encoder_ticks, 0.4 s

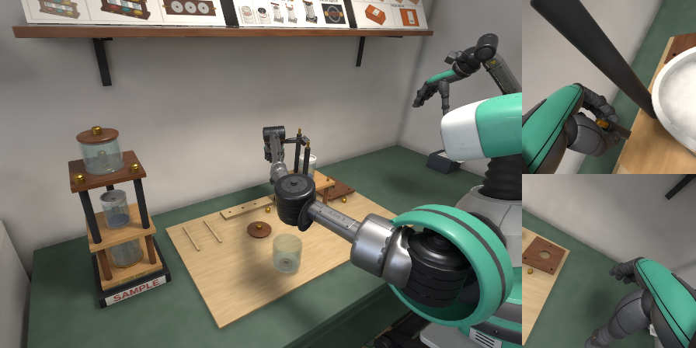R joints 134 72 -68 106 -92 110 -139, 438 -340 414, 0 0 -100, 98 -18 0, 96, tips 15 -12 123, 21 106 124, 4 106 125, -13 107 122, -28 104 102. L joints 101 17 -77 49 86 -57 -9, 740 55 150, 6 -5 -100, -78 62 -7, 10, tips 15 -33 124, 24 -58 125, 6 -59 126, -10 -40 64, -21 -39 57. Torso joints 169. Base. Camera -79 665 660, 74 -48 -46, -54 -84 2
3572,2863,1273,3256,996,3304,469,96,15,-12,123,21,106,124,4,106,125,-13,107,122,-28,104,102,3194,2244,1175,2602,3028,1396,1944,10,15,-33,124,24,-58,125,6,-59,126,-10,-40,64,-21,-39,57,169,0,0,2048

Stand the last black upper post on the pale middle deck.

3571,2864,1273,3258,997,3303,469,96,15,-12,123,21,106,124,4,106,125,-13,107,122,-28,104,102,3241,2232,1178,2578,3050,1356,1939,0,16,-41,123,23,-55,124,6,-55,124,-10,-40,61,-20,-40,54,170,0,0,2048
